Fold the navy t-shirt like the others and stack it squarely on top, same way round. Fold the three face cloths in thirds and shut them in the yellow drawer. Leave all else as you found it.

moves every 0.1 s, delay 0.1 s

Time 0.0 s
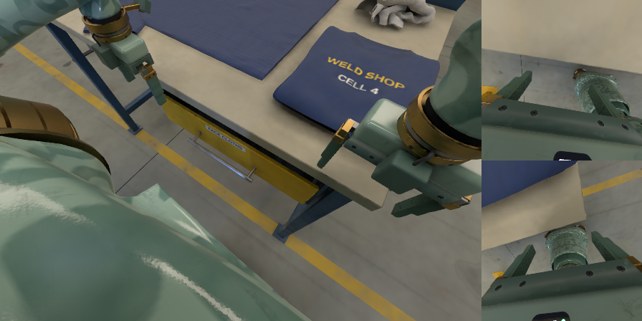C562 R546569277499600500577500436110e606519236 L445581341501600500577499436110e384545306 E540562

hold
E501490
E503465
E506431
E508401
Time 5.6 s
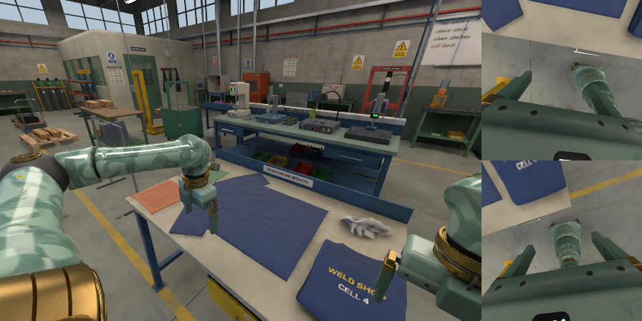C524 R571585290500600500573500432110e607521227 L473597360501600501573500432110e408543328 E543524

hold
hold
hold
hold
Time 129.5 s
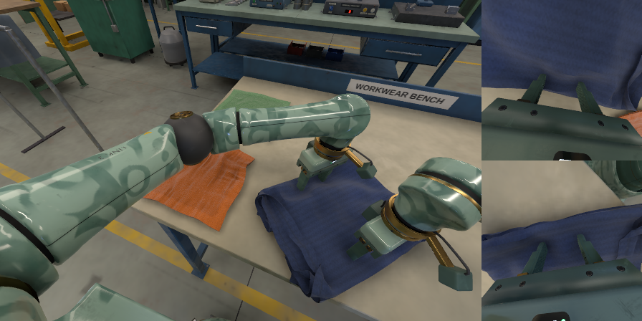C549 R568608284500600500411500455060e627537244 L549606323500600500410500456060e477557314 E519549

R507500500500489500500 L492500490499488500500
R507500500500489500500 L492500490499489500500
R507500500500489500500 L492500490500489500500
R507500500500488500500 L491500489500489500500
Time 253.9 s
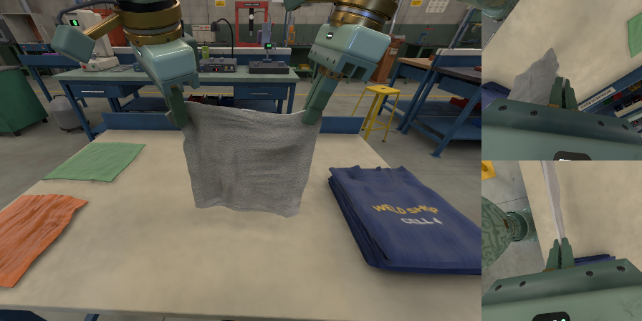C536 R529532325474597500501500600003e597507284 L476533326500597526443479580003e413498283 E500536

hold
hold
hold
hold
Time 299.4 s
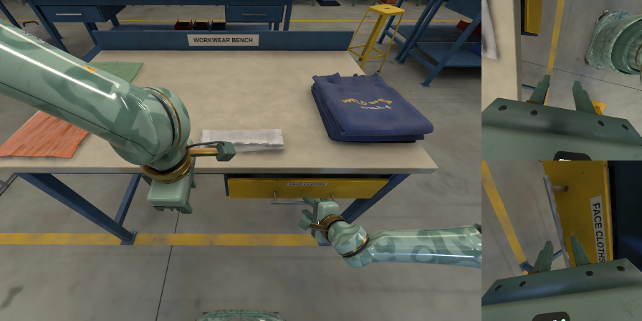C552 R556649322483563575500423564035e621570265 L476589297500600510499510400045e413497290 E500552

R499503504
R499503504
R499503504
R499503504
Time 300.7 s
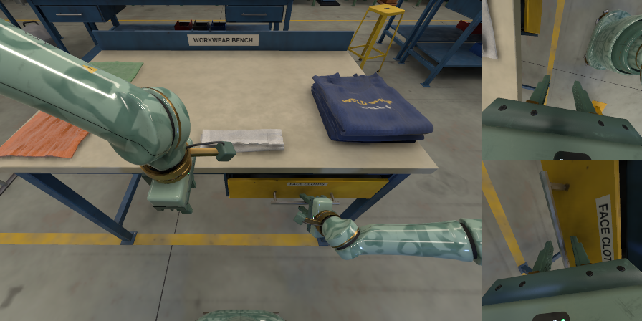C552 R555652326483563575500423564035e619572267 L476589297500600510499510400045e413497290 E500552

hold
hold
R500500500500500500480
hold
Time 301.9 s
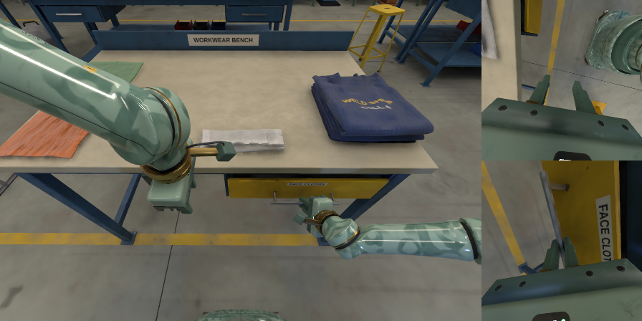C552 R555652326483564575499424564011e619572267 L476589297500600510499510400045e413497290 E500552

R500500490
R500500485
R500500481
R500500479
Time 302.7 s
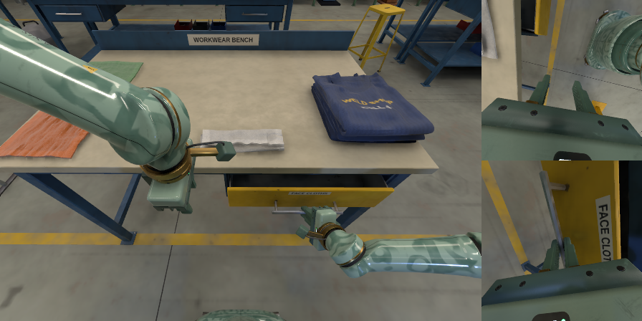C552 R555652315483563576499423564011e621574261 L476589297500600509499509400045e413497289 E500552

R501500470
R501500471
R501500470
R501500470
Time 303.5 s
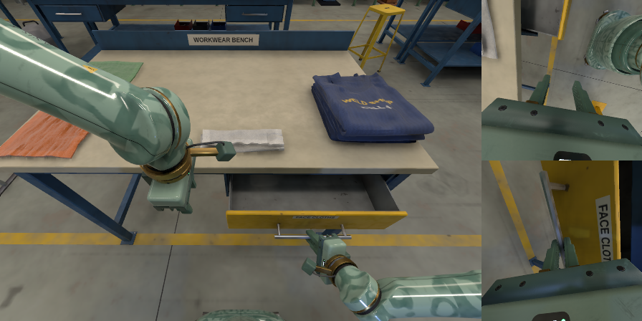C552 R555652295483563576499423564011e624577252 L476589297500600509499509400045e414497289 E500552

R502500470
R502500470
R502500470
R502500471
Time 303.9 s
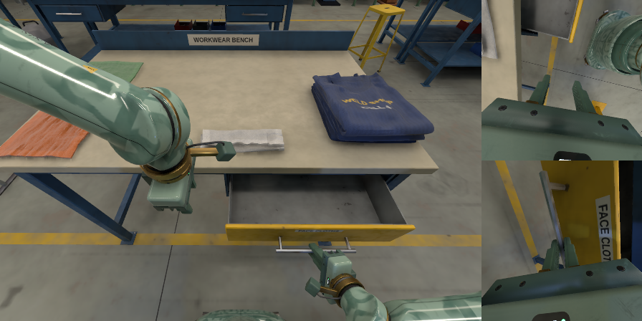C552 R554652287483563576499423564011e625578248 L476589297500600509499509400045e414497289 E500552

R502500473
R502500474
R502500474
R502500476
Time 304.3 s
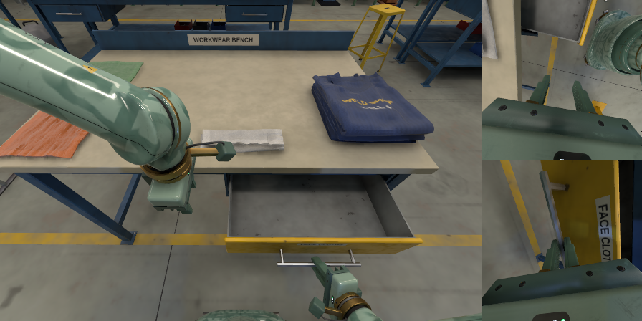C552 R554652277483563576499423563011e625579243 L476589297500600509499509400045e414497289 E500552

R503500478
R503500479
R503500480
R503500482
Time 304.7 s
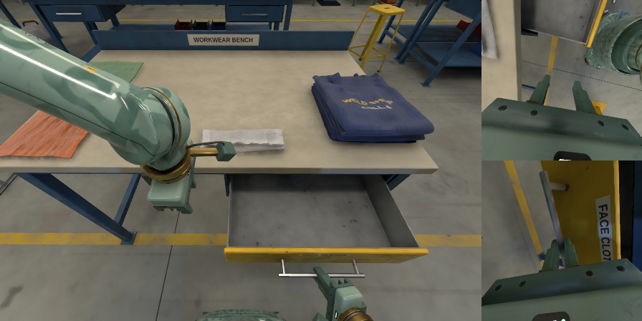C552 R554652271483563576499423564011e625580240 L476589297500600510499510400045e414497289 E500552

R503500485
R503500486
R503500487
hold
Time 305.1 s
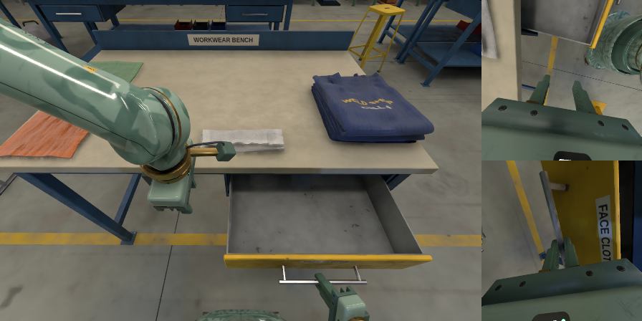C552 R554652268483563576499423564011e625581238 L476589297500600510499510400045e414497289 E500552

hold
hold
R500500499500500500500
hold
hold
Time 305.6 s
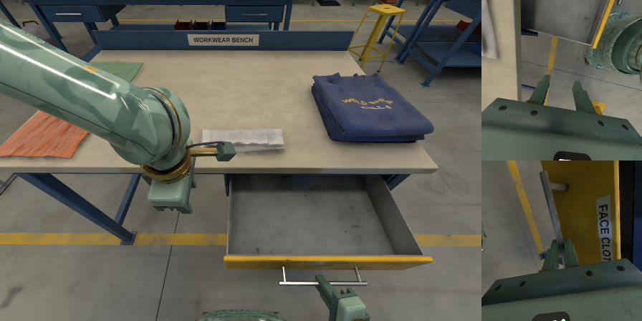C552 R554652268483563576499423564011e625581239 L476589297500600510499510400045e414497290 E500552

hold
R500500500
hold
hold
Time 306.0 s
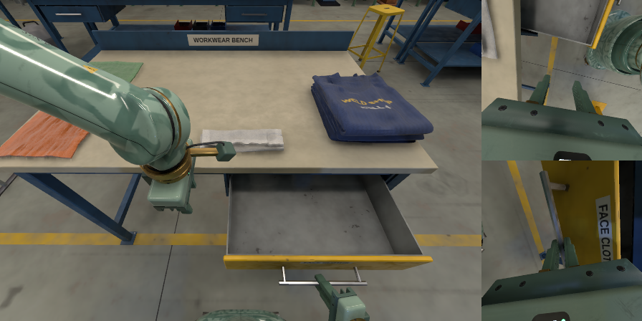C552 R554652268483563576499423564011e625581239 L476589297500600510499510400045e414497290 E500552

hold
R501500497499501501510 L500499500500500500503
R502500494499501502519
hold
R502497496500500501506
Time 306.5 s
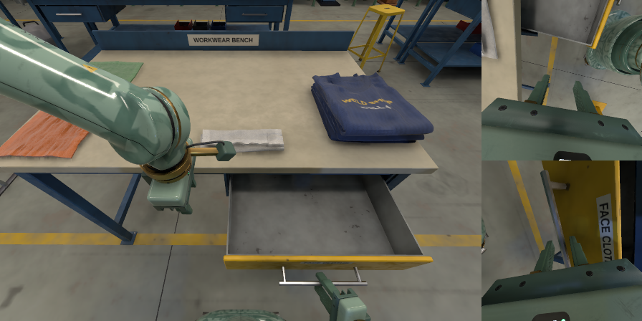C552 R555652266482563575500424565030e626580238 L476588297500600510499510400048e413497290 E500552

R507486487501498503500
R514474478504495505500
R520468486506492506500
R524469500507491506504 L500500499
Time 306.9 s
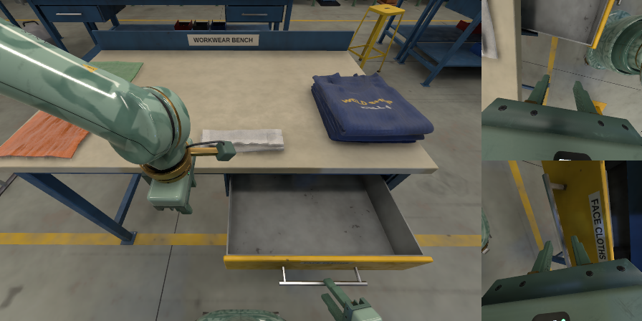C552 R559645260475560576501422562036e632569234 L476588297500600510499510400048e413497290 E500552

R525470508507490506500
R525469509508490507500
R524470507508490507500
R525470507508490506504
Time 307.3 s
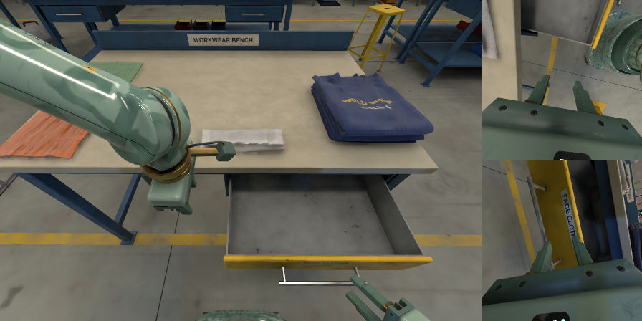C552 R568633263461550577500416555040e638552230 L476589297500600510499510400048e413497290 E500552

R525470508508490506500
R523471510507491506500 L500500501500499500500
R515478524502497504500 L500500509500494500500
R507486541497503503500 L500500518499488499500
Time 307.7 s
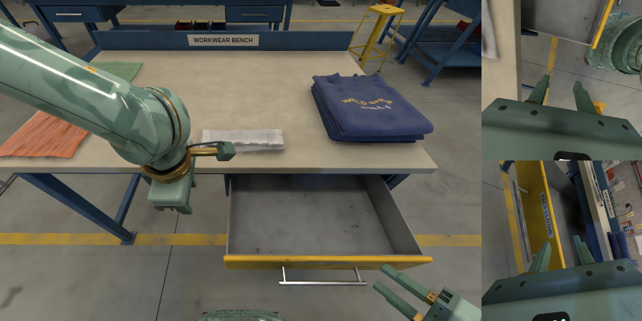C552 R580619268445538575501411546044e640531223 L476589297500600510501510400048e414497290 E500552

R503489550496506502500 L499501522499485499500
R503489550495506502503e500500497 L499501522499485499500
R504489549495506502500 L501501522499485499500
R504489548495507501500 L501501522499486499500
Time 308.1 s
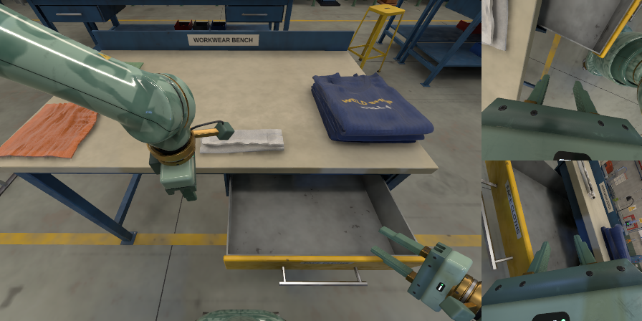C552 R582615287450541576507414551047e640531222 L476589305500600508520508402048e414498291 E500552

R503490549495507501500 L500501522499486499500
R502489547495507502500 L500501521499486499500
R496490534494508502500 L500501516499488499500
R489491519493510503500 L501500512500491500500
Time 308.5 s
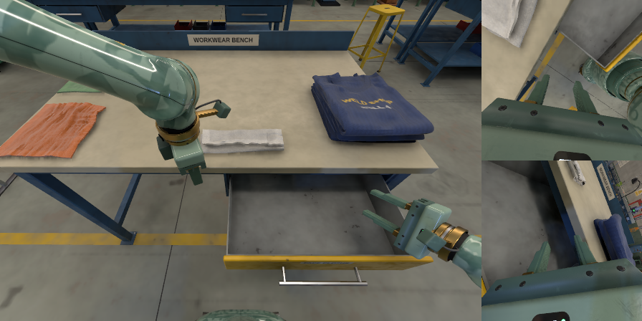C552 R583610310457546578516419557047e640535227 L476590316500600505543504410048e416500293 E500552

R486492511492510503500 L500500510500493500500
R485492511491511503500 L500501510500493500500
R483492513490513503500 L500501512500492500500
R482493514489513503500 L501501513499491500500
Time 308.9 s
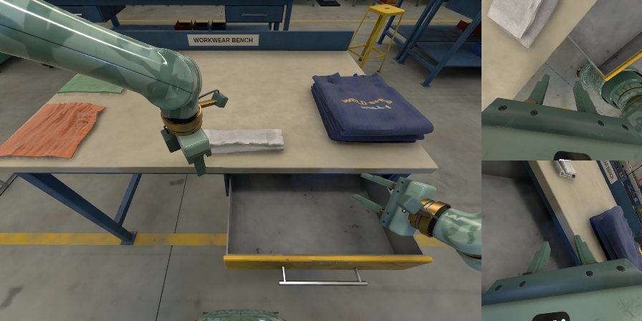C552 R577606316468554578530428562047e640539232 L477590321500600504553504415048e419501294 E500552

R481492514488514503500 L501501513499491500500e501509505
R480491514488514504500 L500502514500491500500e499513506
R480491514488514504500 L500502514500490499500e501508504
R480490514488515504500 L501501514500490499500
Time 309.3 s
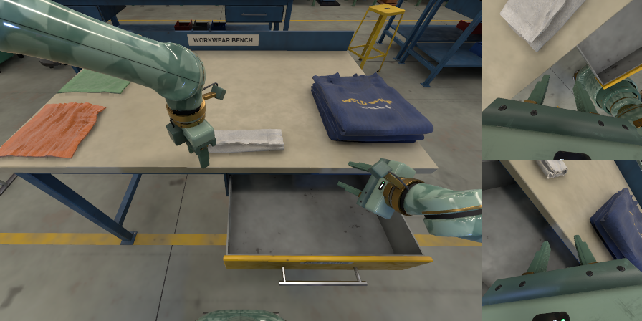C552 R569603323480565573547441566047e637549245 L477591327499600503564502423048e419505296 E500552

R480491514488515503500e482517545 L501501514499490500500e505507504
R481490515488515503500 L501501514499490500500
R481490515488515503500 L500501514500491500500e502510505
R481490514488514503500 L500501513500491500500
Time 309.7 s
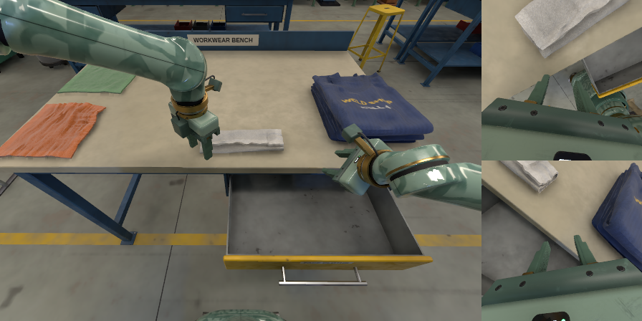C552 R560598330491577563564456562047e628555265 L477592334500600501575501434048e421508298 E500552

R480490514489514504500 L501501514500490499500e504510505
R481495514489514504500 L501503513500489500500e503512505
R482499515489514503500 L502503513500489500500e505511505
R483502514490513503500 L502502513500489500500
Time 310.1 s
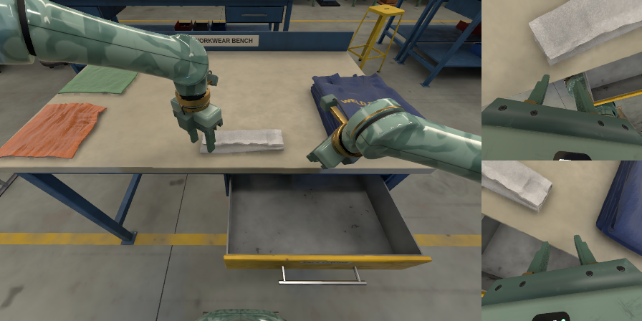C552 R552596336498585552578468555047e619556277 L478593339500600500583500445048e423512300 E500552

R483502513490513503500 L501502512501489500500
R483502513490513503500 L501502512501489500500
R482502514490513504500 L501502513501489500500e504511504
R482502514490513504500 L501503513501489500500
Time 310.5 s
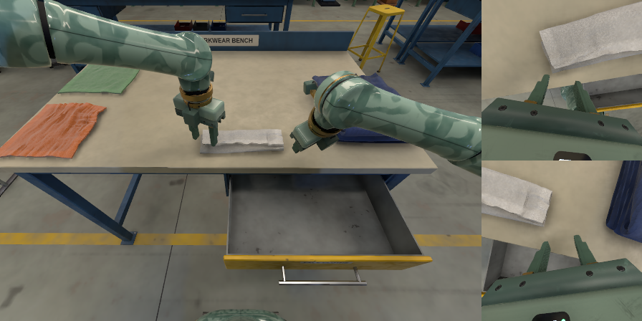C552 R544597343503593536590481540047e604553291 L478594345500600500592500462048e426516302 E500552

R482501514490513504500 L501503513500488500500
R483500514490513503500 L501502512500488500500
R483502514490513503500 L502503512501489500500
R482502514490513504500 L502503512501489500500e505513503
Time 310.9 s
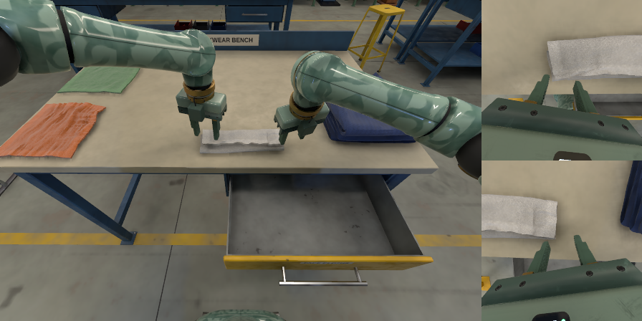C552 R537597348504597522596490525047e595551297 L479595350500600499597500477048e429518303 E500552

R481501514490513504500 L501502512501489500500
R481500514490513504500 L500502513501488500500
R482500514491513503500 L501502512501489500500
R488500509494509502500 L502502508500493500500
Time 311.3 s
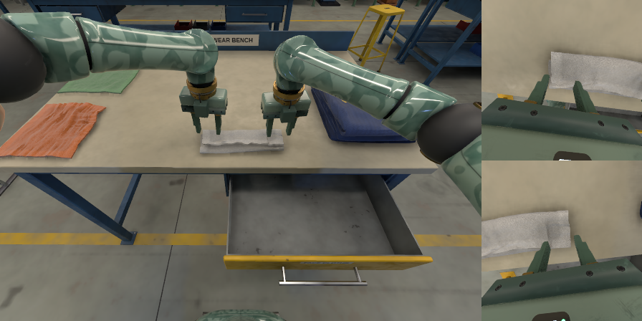C552 R528599355501600503600499504047e577548303 L479597357500600500600500496048e434523304 E500552

R495500503
hold
L500498499501500500500
hold
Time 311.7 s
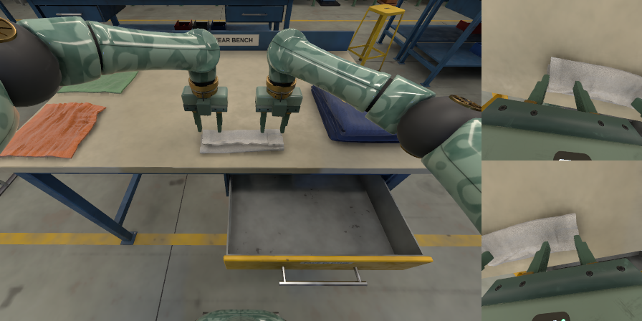C552 R525599357500600500600500499047e575548304 L480597358500600499600500500048e435524305 E500552

hold
hold
hold
L501500499
R501500498 L502500499
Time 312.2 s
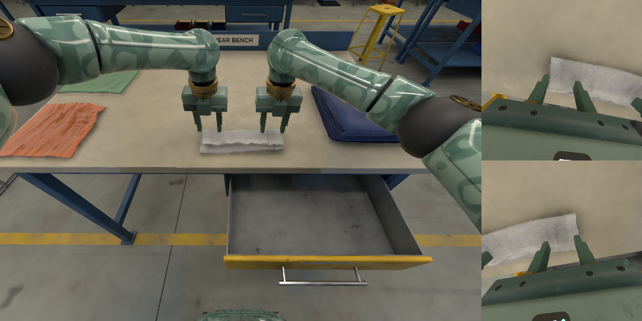C552 R525599357500600500600500499047e575548304 L480597358500600500600500500048e435524304 E500552

hold
R501499499
hold
hold
R500507501 L500506499
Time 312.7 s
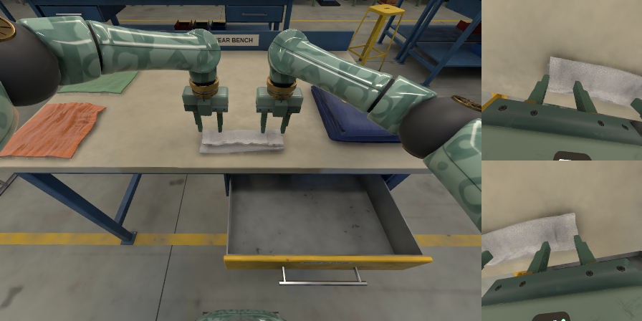C552 R526599357500600500600500499047e576548304 L480597358500600500600500500048e435524305 E500552

R500515503500499500500 L500514498
R500518503 L500518497
R500515503 L500516497
R500509501 L500509498500500499500
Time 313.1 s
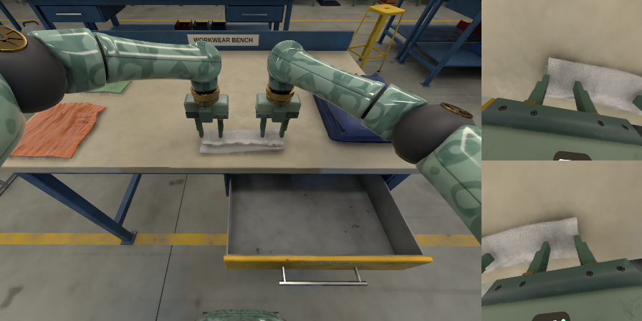C552 R526606358500600500600500500047e574551303 L480604357500600500600500500048e435528305 E500552

hold
hold
hold
hold
R500501500 L500501499
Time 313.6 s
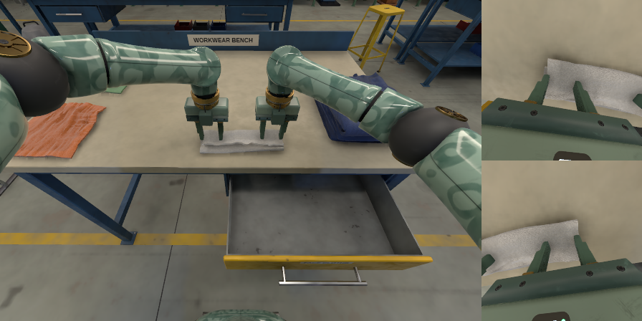C552 R526607358500600500600500500047e574552303 L480605357500600500600500500048e435528305 E500552

R500502500 L500502499
R500503500 L500503499
R500503499 L500504499
R500502499 L500504499
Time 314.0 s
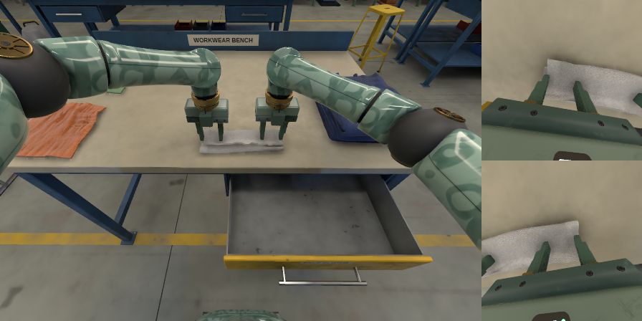C552 R526608358500600500600500500047e573552303 L480606357501600500600499501048e435529305 E500552

hold
R500502500
L500503499
R500502499
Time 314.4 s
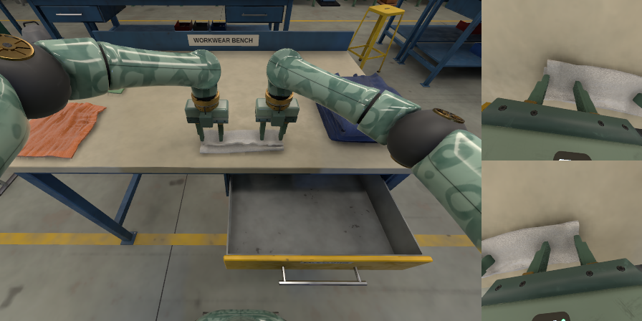C552 R526608358500600500600500500047e573553303 L480606357501600500600499501048e435529305 E500552

hold
R500503500
R500503500500499500495 L500503499499501501495
R499502499 L501503499
R498502500500500500492 L502503500500500500493
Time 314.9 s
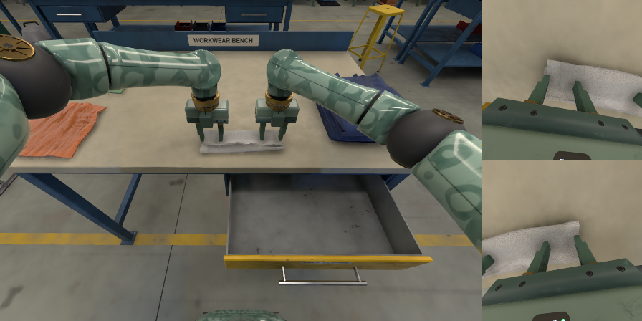C552 R526608358500600500600500500043e573553303 L480606358500600500600500500043e435529306 E500552

R498503500 L502503500
R498503499500500500494 L502503500500500501494
R497503499 L503503500
R497503500499500500493 L502503500500500500493
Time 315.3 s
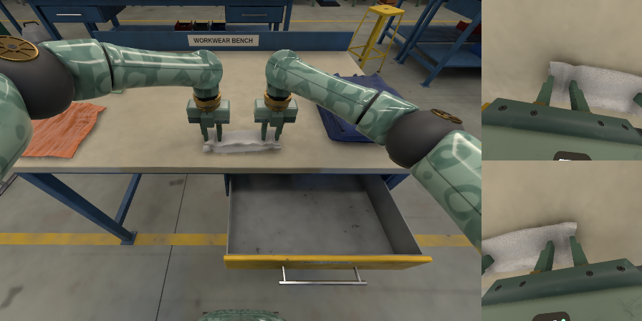C552 R525608358499600501600501500031e573553303 L481606358500600500600500500031e436530306 E500552

R496503500 L503503499
R497503500500500500493 L502503500499500500494
R497503499 L503503500
R497504499500500500493 L503503500500500500493
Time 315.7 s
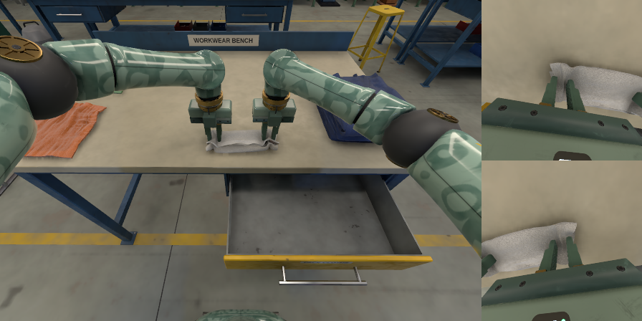C552 R524608359499600500600501500019e572553304 L482606358500600500600500500019e437530306 E500552

R496503499 L503503500
R497503499499500499494 L503503500500500500493
R497503500499500500494 L503503499500500500493
R497503500 L503503499500500500495
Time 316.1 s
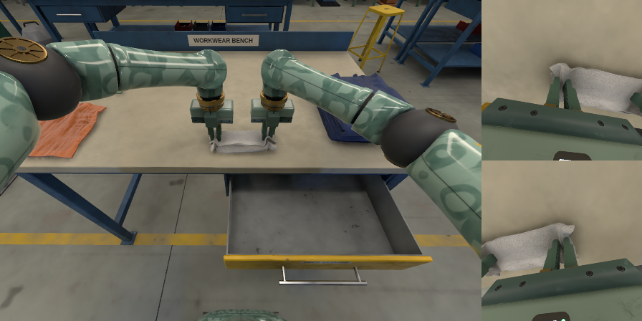C552 R523608358500600500600500500009e570553304 L483606358500600500600500500010e438530306 E500552

R496503499 L503504500500500500495
R496503499 L503503500
L502503500
hold
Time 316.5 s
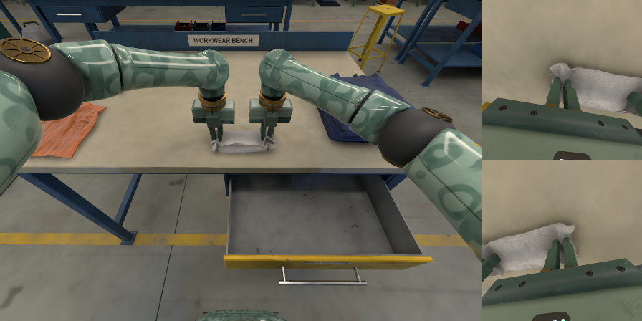C552 R522608358500600500600500500009e569553304 L484606358500600500600500500009e439530306 E500552

hold
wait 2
R499498499 L500499500
R499493499 L500494500
R499490498500499500500 L500491501
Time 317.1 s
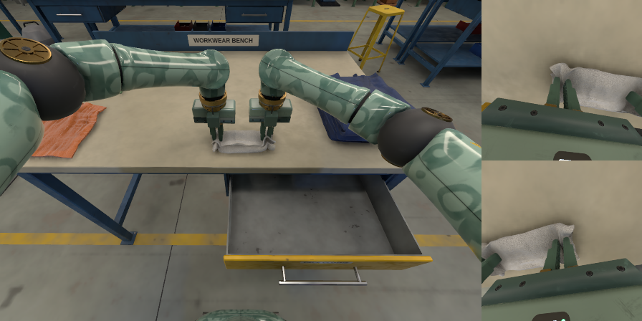C552 R521608358500600500600500500008e569552304 L485606357500600500600500500009e439530306 E500552

R500487497 L500488499500499501500
R503483492 L502483493
R505479487 L503479487
R506477484500500499500 L503476485
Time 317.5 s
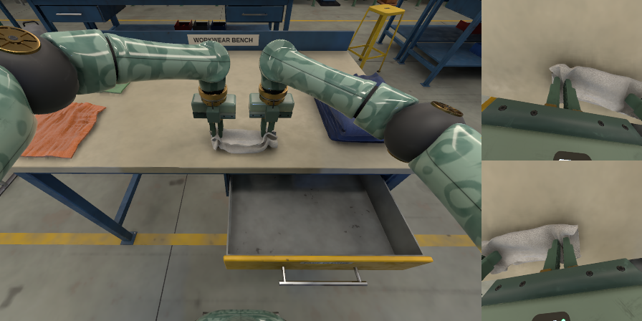C552 R522601356500600500600500501008e574549304 L485600356500600500600500500009e437524305 E500552

R505478484 L503478485
R503487489 L502487491
L501496496
hold
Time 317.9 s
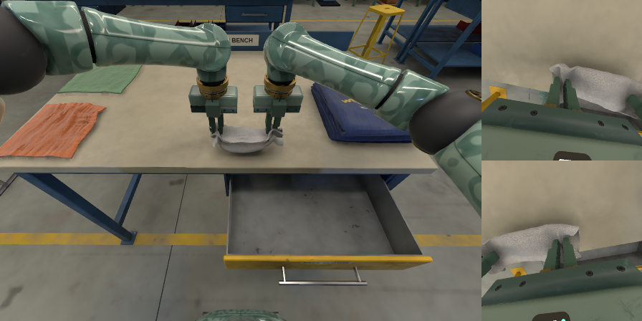C552 R524594351500600500600500501008e578545304 L486593351500600500600500500009e435519304 E500552

hold
hold
hold
hold
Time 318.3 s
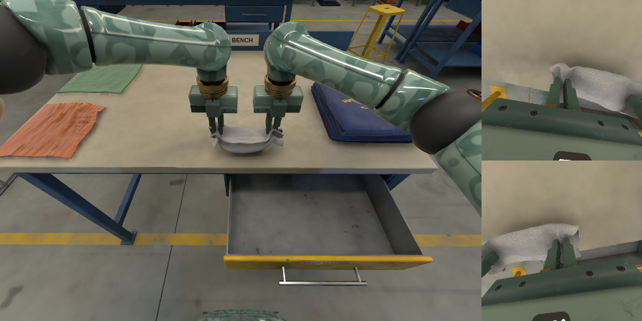C552 R524594351500600500600500501008e578545304 L486593351500600500600500500009e435519304 E500552

R510499488 L510499488
R521499476 L519499477
R526498470 L524498471500500500500
R525499470 L523498471e508488497
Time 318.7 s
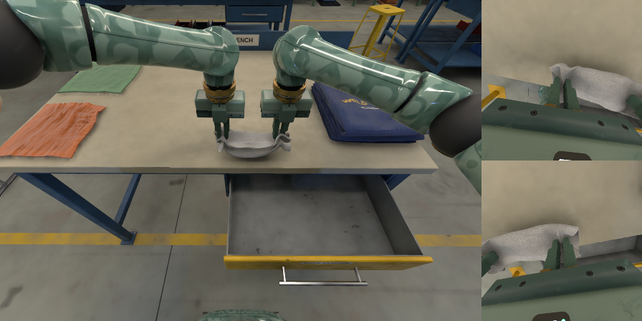C552 R529594345500600501600500500008e585545302 L492592344499600500600501500009e435518303 E500552

R524499472499500500500 L521499473e509489497
R525499472 L521499473e510490497
R525499471 L522498472
R525499471 L522498472500500499500
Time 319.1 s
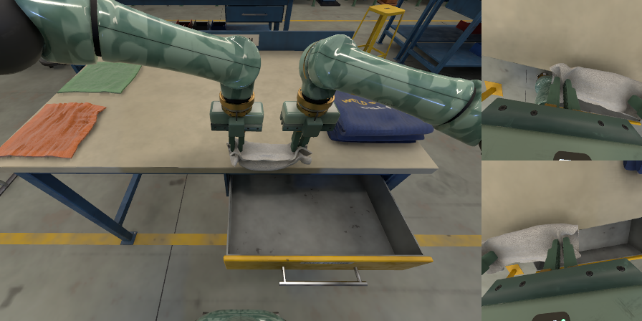C552 R541593331500600501600500500008e603544294 L502592331500600500600500500009e441512302 E500552

R525499471 L522499473
R525500471 L523500473
R527506476 L526505478
R531512481 L530511482
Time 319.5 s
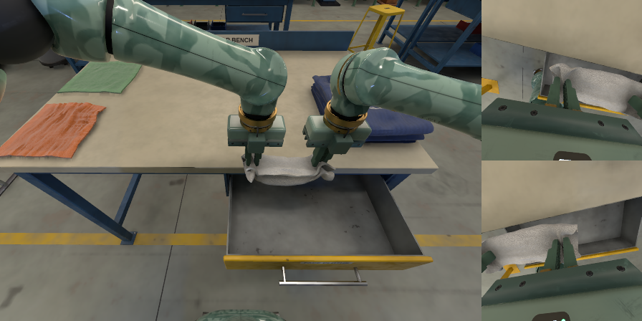C552 R552594320500600501600500500008e615544284 L513592320500600500600500500009e449510301 E500552

R532515485e524510473 L531515485
R531515485e522510472 L531515485
R531515484 L531515485
R530516485 L530516486e526520498
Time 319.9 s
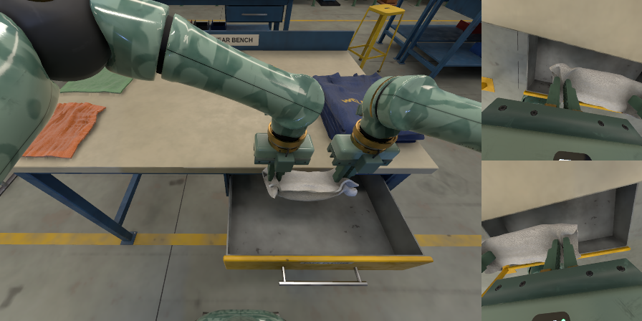C552 R564600314500600500600500500008e623547275 L525598314500600499600500500009e458514300 E500552

R522525489 L522525489e518529501
R512534494 L513535493e510536503
R508538496 L508540495e507539503
R508539496 L508540496e506541501
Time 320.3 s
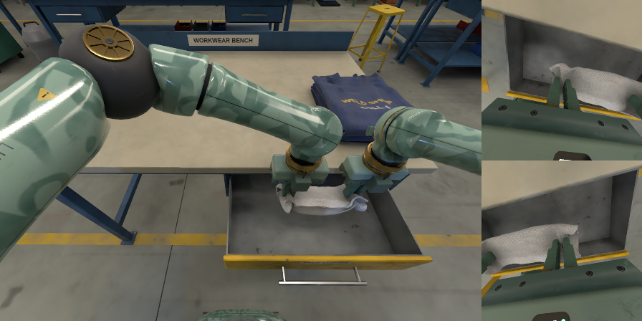C552 R573614310500600500600500501008e629553264 L534613309500600499600500500009e468529301 E500552

R505536497 L505536497501500500500e504537499
R501532499 L502533498e500535498
R499531500 L499532499e500531497
R499532500 L499532500e501527496
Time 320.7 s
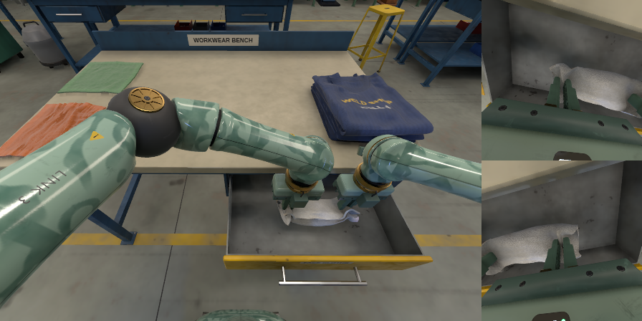C552 R574630309500600500600500501008e628559263 L535628309500600499600500501009e469545300 E500552

R500532500500501500500 L500532500e501530494
R500528499 L500529499e500529493
R500517499 L499518499
hold
